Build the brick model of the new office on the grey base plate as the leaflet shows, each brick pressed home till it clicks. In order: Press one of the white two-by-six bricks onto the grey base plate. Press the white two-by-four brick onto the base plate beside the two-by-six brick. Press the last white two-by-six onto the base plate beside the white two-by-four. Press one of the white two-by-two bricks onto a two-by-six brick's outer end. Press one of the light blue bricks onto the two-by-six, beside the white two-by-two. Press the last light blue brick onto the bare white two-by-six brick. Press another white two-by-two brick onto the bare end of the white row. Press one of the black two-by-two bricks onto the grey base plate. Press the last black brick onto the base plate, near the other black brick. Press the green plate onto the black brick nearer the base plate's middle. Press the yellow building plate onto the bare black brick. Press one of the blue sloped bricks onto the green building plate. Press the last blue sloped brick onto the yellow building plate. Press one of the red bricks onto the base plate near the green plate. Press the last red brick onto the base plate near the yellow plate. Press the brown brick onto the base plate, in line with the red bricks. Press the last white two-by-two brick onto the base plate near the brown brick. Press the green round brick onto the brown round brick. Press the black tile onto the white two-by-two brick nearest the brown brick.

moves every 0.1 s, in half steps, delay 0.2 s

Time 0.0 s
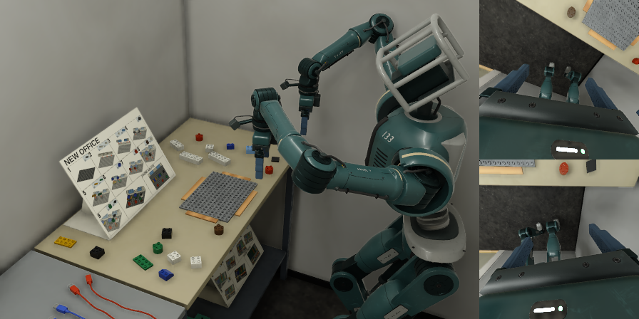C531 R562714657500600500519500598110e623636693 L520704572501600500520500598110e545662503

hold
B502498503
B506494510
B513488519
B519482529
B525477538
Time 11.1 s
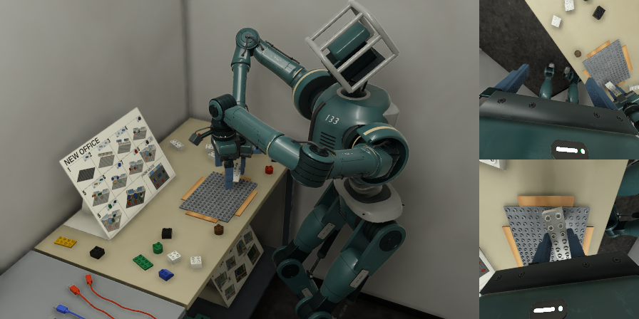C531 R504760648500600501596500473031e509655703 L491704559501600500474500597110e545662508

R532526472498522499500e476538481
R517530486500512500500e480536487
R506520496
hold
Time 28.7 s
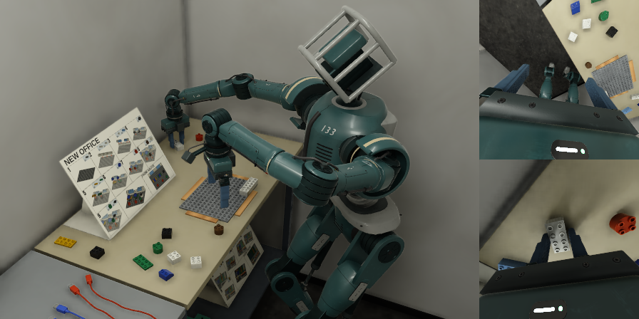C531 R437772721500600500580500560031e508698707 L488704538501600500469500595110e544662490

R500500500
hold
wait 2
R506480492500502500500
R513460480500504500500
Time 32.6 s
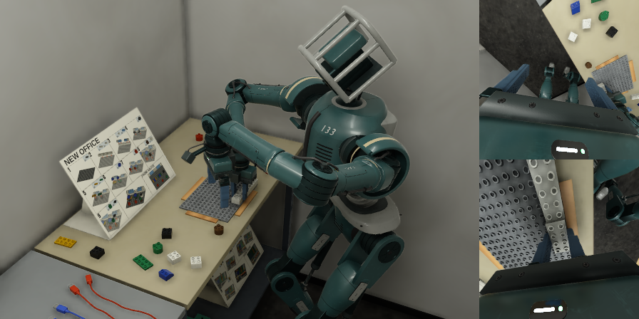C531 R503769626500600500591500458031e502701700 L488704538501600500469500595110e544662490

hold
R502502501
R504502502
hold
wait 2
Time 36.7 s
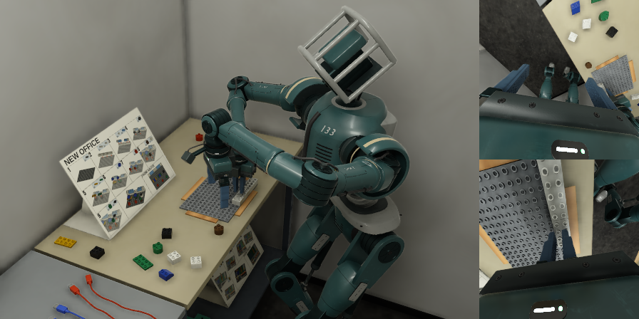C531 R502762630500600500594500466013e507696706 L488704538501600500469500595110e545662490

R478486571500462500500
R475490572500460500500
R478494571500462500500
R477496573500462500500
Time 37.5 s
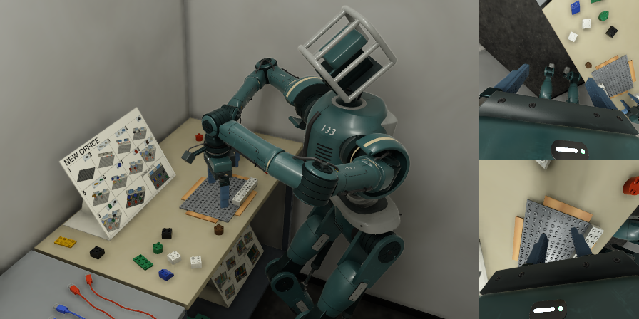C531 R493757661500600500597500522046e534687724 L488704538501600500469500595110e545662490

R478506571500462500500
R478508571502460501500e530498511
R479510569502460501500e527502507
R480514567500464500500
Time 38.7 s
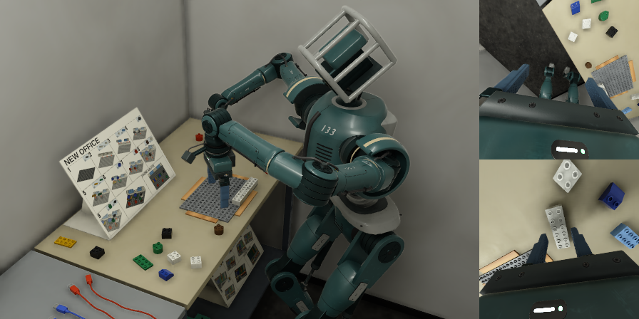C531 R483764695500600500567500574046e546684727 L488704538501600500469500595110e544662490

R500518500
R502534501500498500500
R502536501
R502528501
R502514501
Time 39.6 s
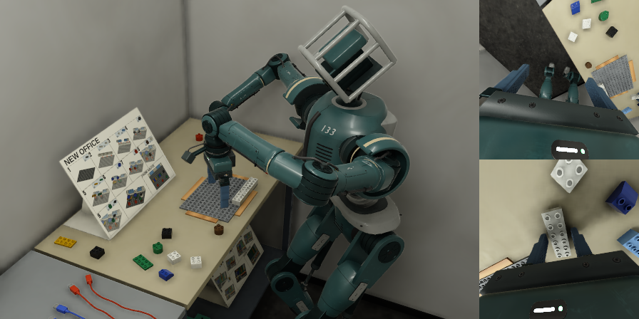C531 R483772695500600500566500575046e543685726 L488704538501600500469500595110e544662490

R500500500500500500460
R500500500500500500467
hold
hold
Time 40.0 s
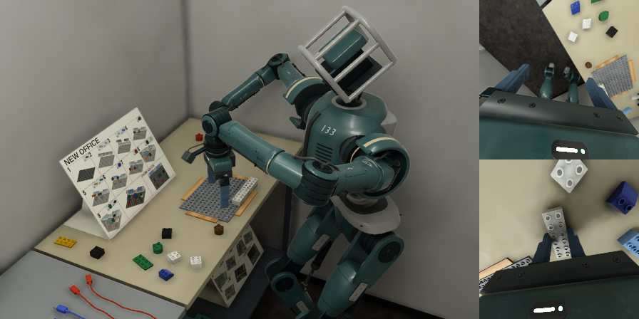C531 R483772695500600500566500575031e543685726 L488704538501600500469500595110e544662490

R498478490500502500500
R495456476500508500500
R494454449500520500500
R490460426500532500500
R490470413500536500500
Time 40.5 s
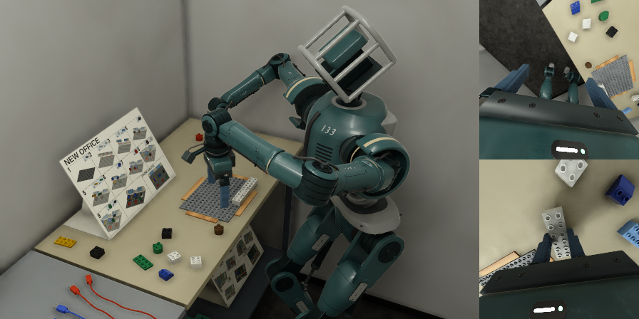C531 R482765689500600500572500569031e543685726 L488704538501600500469500595110e544662490

R491478409500538500500
R495484406500540500500
R499488406499538502500
R503490408497538501500
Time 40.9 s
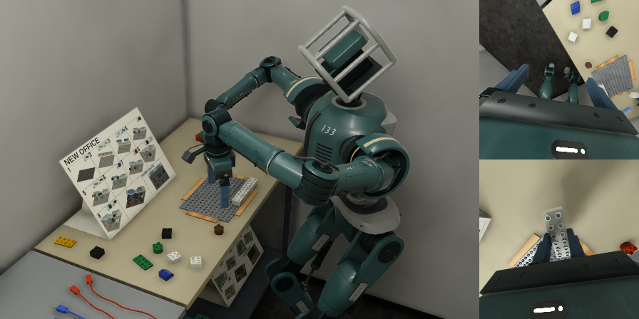C531 R481759669500600501589499546031e531688722 L488704538501600500469500595110e544662490

R505492407498540499500e433512463
R510496406500540500500e430510455
R512498407499538502500e433510449
R515500409497538501500
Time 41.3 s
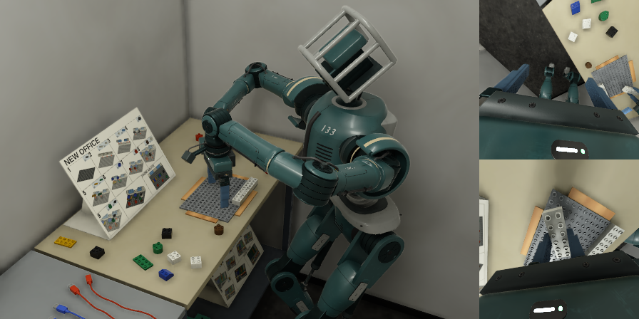C531 R482757649500600501598500518031e516691714 L488704538501600500469500595110e544662490

R520502408498540499500
R524504408500540500500
R528508410500540500500
R531512413498540499500
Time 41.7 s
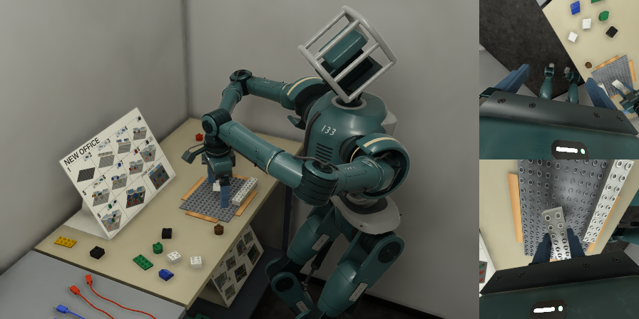C531 R486758629500600500599500489031e502694701 L488704538501600500469500595110e544662490

R531514418498538499500
R530522426500532500500
R523528442499524502500e475520446
R513536469e489518469
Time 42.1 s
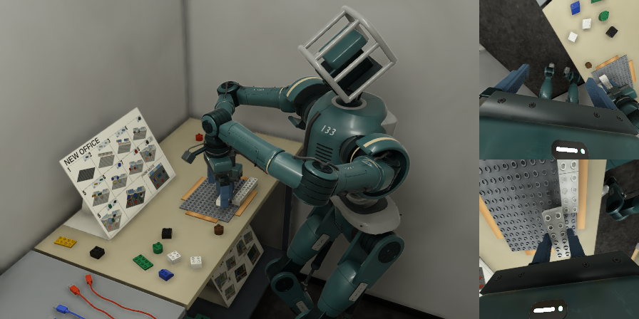C531 R493761611500600501593500463031e492700685 L488704538501600500469500595110e544662490

R506538492498504499500e500518489
R503524499e502510496
R500508500500500500500
hold
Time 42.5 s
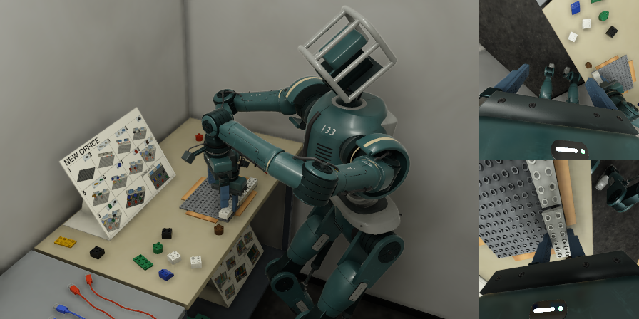C531 R494768606500600500590500457031e491703681 L488704538501600500469500595110e544662490

hold
R502500505
R503500508
R504502506
R503504503500498500500
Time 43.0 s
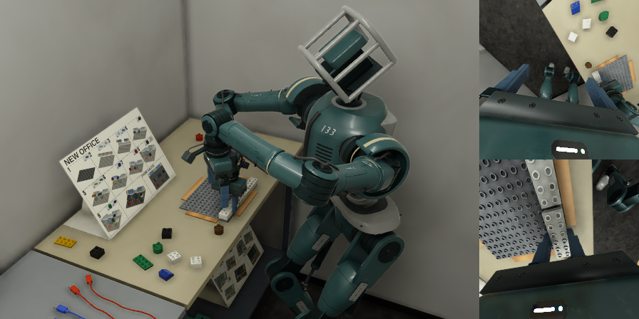C531 R495768607500600500590500457031e491703681 L488704538501600500469500595110e544662490

R500506500
R500506500
hold
R500504500
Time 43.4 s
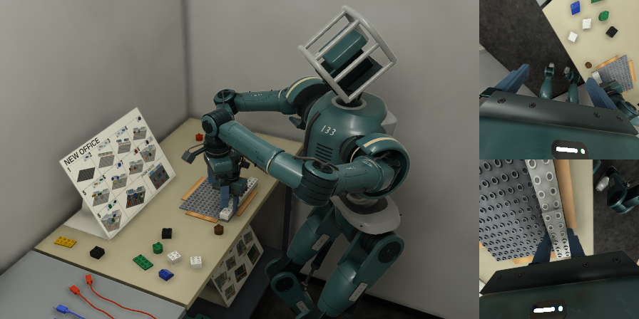C531 R495769608500600500591500458031e492704682 L488704538501600500469500595110e544662490

hold
hold
R500502500
R500500500500500500510
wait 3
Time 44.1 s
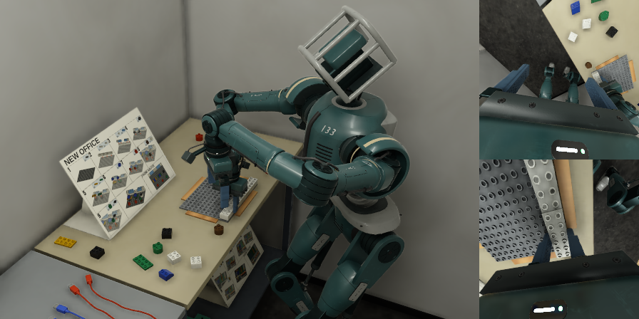C531 R495769608500600500591500458038e492704682 L488704538501600500469500595110e544662490

R498496499
R500480500
R500466500
R502476501
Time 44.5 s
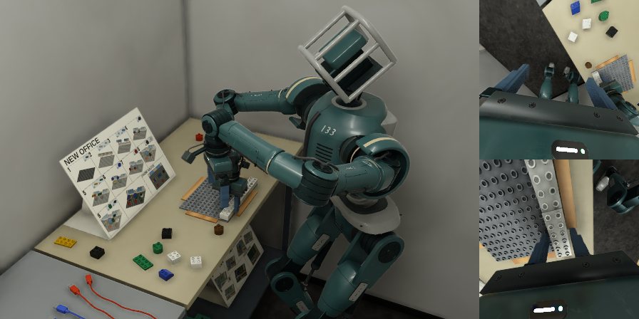C531 R495767608500600500591500458041e491703682 L488704538501600500469500595110e545662490

R500492500
hold
R500500500500500500472
hold
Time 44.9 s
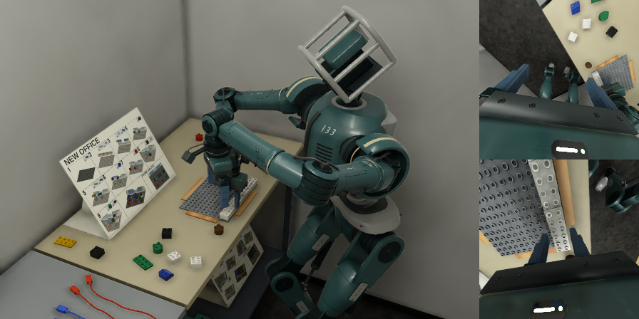C531 R495764608500600500591500458041e491702682 L488704538501600500469500595110e545662490

hold
hold
hold
hold
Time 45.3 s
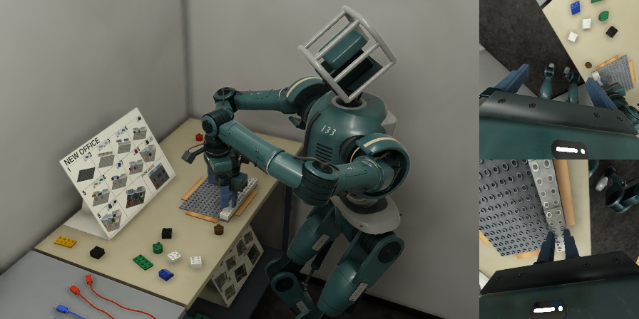C531 R495764608500600500591500458013e491702682 L488704538501600500469500595110e544662490

hold
R500506500
R500514500
R500518500
R500520500
R500528500
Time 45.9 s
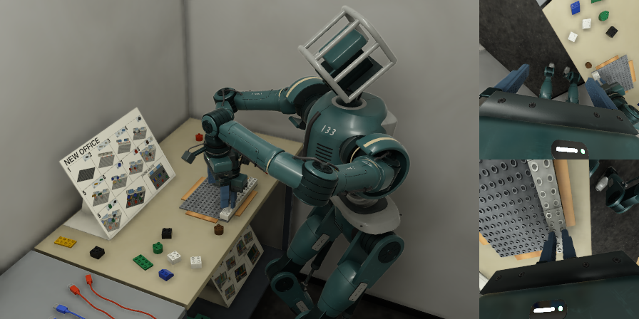C531 R495766608500600500591500458013e491702682 L488704538501600500469500595110e544662490

R500532500
R500532500
R500536500
hold
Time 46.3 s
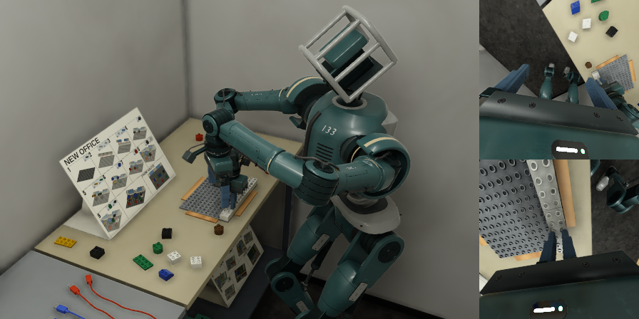C531 R495766608500600500591500458013e491703682 L488704538500600500469500595110e544662490

hold
R500518500
R498502504
R496484520500504500500
R491470540500512500500
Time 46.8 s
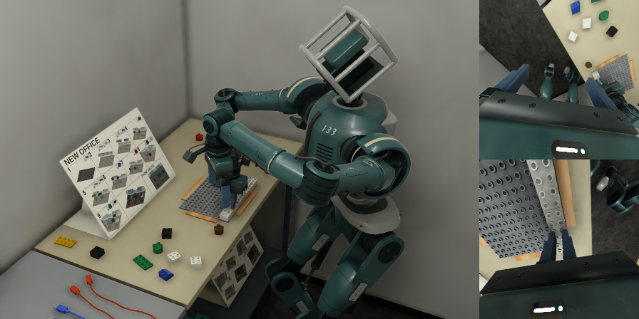C531 R495766608500600500591500458012e491703682 L488704538501600500469500595110e545662490

R486468568500522500500
R479474589500528500533
R477480599500532500500
R478486602500532500500
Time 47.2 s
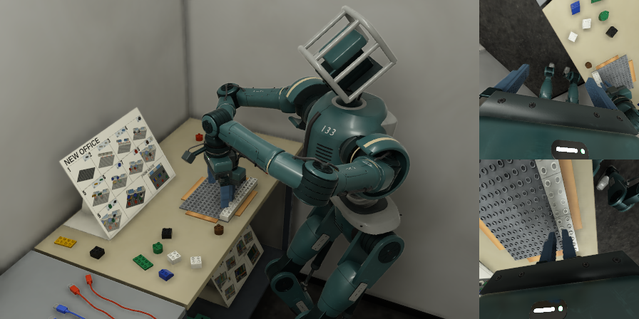C531 R493761619500600500585500447013e499698696 L488704538501600501469500595110e545662490

R478490602500534500500
R479494600500534500500
R478496602502532501500
R478496602502532501500
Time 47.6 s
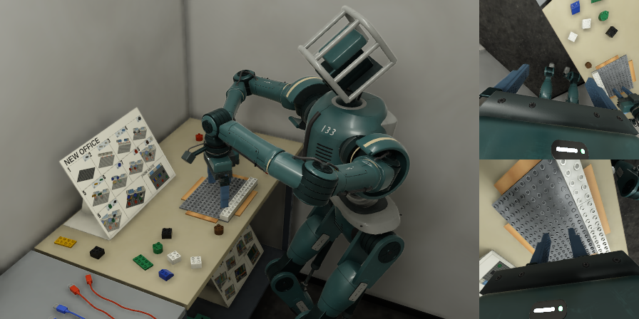C531 R488758641500600499569499427044e515693713 L488704538501600501469500595110e545662490

R477498603502534501500
R478500602500534500500
R478502602500532500500
R479502604503532499500
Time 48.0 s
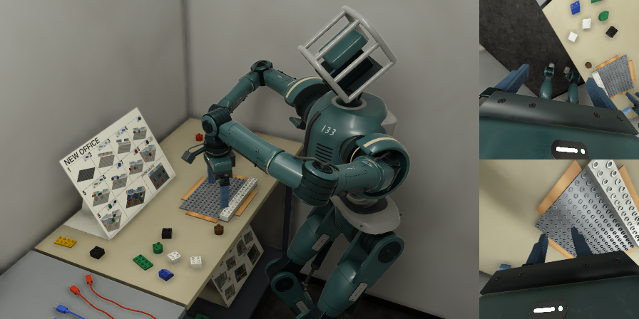C531 R483757664500600500548500412046e531688722 L488704538501600500469500595110e545662490

R480504602503534499500
R478506602502534501500e535494511
R479510600502532501500e528496510
R480512598500532500500e519498506
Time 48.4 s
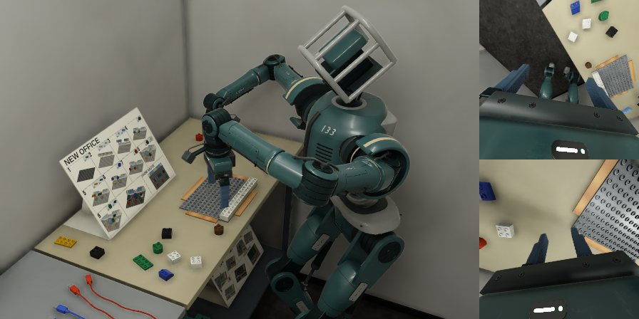C531 R479758686500600500524500403046e541685726 L488704538501600500469500595110e545662490

R481514594500530500500e512498503
R482520586502526501500
R486522562502520501500
R493522536502510501500
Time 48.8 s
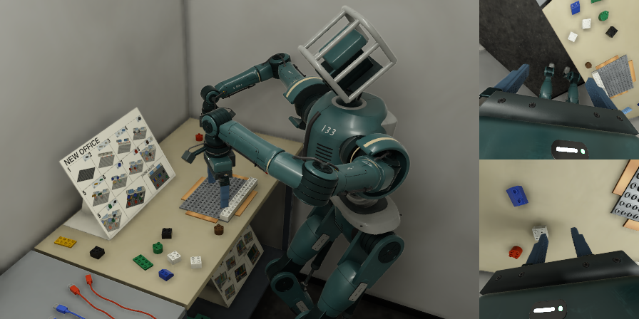C531 R474761708500600499501499400046e543685726 L488704538501600500469500595110e545662490

R497514516
hold
hold
R498518499
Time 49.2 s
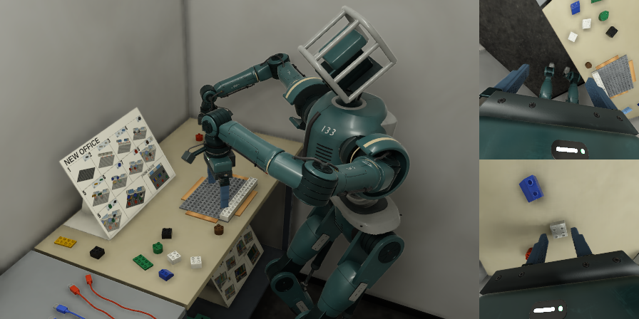C531 R473764715500600500494500400046e543685726 L488704538501600500469500595110e545662490

R496534500
R497536501
R500528500
R500516500
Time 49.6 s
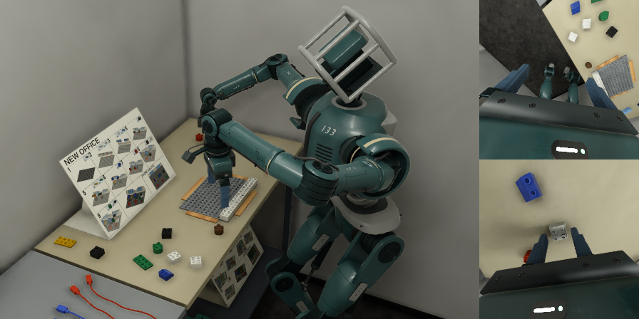C531 R472769715500600500494500400046e540686726 L488704538501600500469500595110e545662490

hold
R500500500
R500498500500500500460
R500498500500500500460
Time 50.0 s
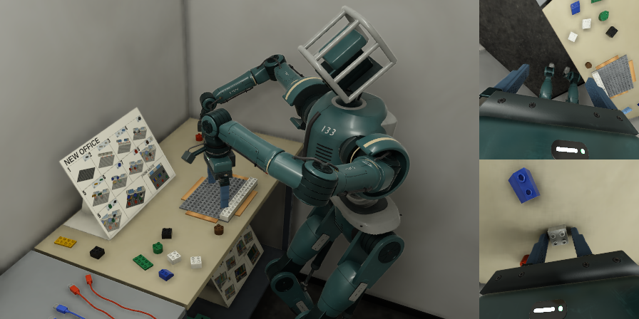C531 R472772715500600500494500400046e539686725 L488704538501600500469500595110e544662490

R500500500500500500460
R500500500500500500463
hold
hold
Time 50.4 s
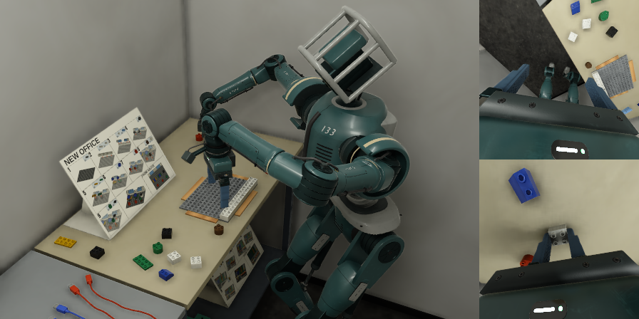C531 R472772715500600500494500400031e539686725 L488704538501600500469500595110e544662490

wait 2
R501480492500498500500
R502458479500494500500
R508450451498486499500
R514456423498478499500
R514464406500472500500
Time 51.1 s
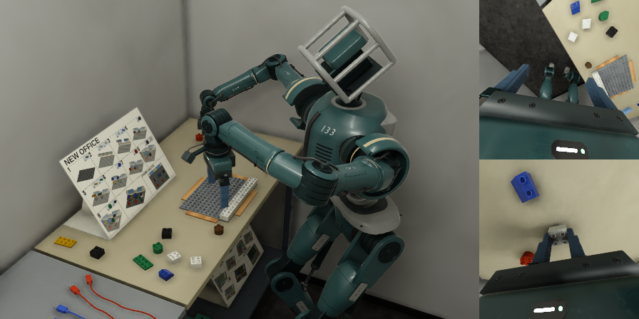C531 R473766712500600500497500400031e542685726 L488704538501600500469500595110e544662490

R517474401500470500500
R517482396498468499500
R517484394498468499500
R518488397498470499500
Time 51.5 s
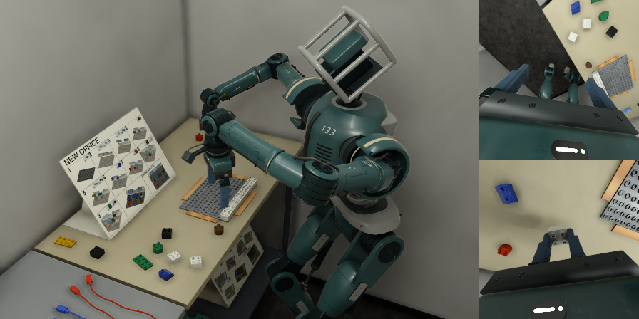C531 R476759691499600500519501402031e539685725 L488704538501600500469500595110e544662490

R517490396498470499500
R517494396498468499500
R518496397500468500500e433514469
R519496395500470500500e428512460
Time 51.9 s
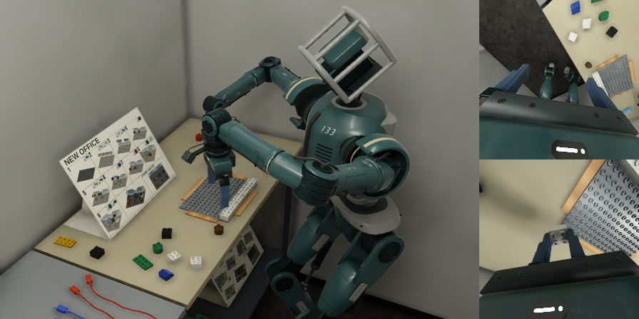C531 R480756668500600500542500409031e529689721 L488704538501600500469500595110e544662490

R517496394498470499500
R519500395499468497500
R518502397500468500500
R519504395500468500500
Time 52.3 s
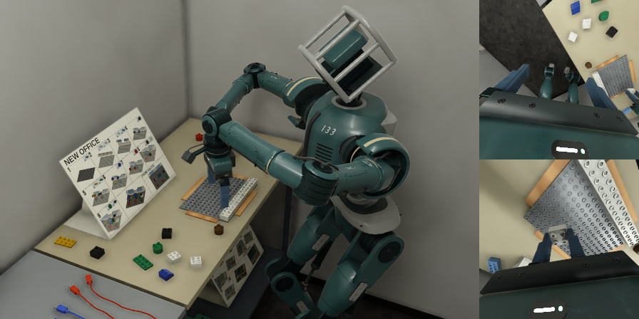C531 R484755645500600500562500422031e512692711 L488704538501600500469500595110e544662490

R519506395498470499500e430514420
R517508394498470499500
R517510396498468499500
R517516405500472500500
